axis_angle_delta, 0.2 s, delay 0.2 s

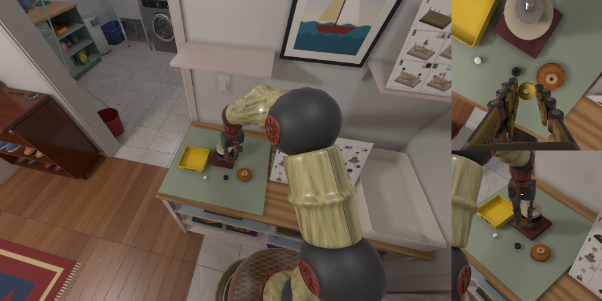R 577 188 1019, 1 0 -100, 40 -92 1, 28. Camera 51 197 1769, 60 2 -80, 4 -100 0

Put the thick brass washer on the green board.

position: -6.4 -2.1 -6.5; rotation: -0.30 0.95 0.02 0.3; gripper: 1.9
